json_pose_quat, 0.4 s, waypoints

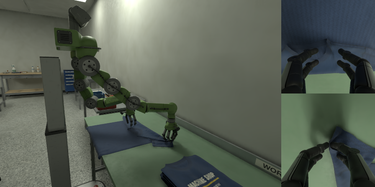R 639 -300 850, 6 0 -100, -100 0 -6, 0, tips 18 -3 143, 18 13 145, -18 31 146, -18 -24 146. L 459 31 884, 13 1 -99, -1 100 0, 51, tips 18 34 146, 18 -34 147, -18 -34 146, -18 34 147. Base. Camera -68 -1086 1435, 47 85 -22, 88 -48 3
{"right": {"position": [0.639, -0.300, 0.850], "rotation": [0.019, -0.708, 0.706, -0.020], "gripper": 0.000, "thumb": [0.018, -0.003, 0.143], "index": [0.018, 0.013, 0.145], "middle": [-0.018, 0.031, 0.146], "ring": [-0.018, -0.024, 0.146]}, "left": {"position": [0.459, 0.031, 0.884], "rotation": [0.065, -0.004, 0.998, 0.003], "gripper": 0.051, "thumb": [0.018, 0.034, 0.146], "index": [0.018, -0.034, 0.147], "middle": [-0.018, -0.034, 0.146], "ring": [-0.018, 0.034, 0.147]}, "base": [0.000, 0.000, 0.000]}

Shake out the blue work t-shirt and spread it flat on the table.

{"right": {"thumb": [0.018, 0.003, 0.140], "index": [0.018, -0.001, 0.139], "ring": [-0.018, -0.024, 0.147]}, "left": {"position": [0.459, 0.031, 0.866], "rotation": [0.050, -0.004, 0.999, 0.001], "ring": [-0.018, 0.034, 0.146]}}
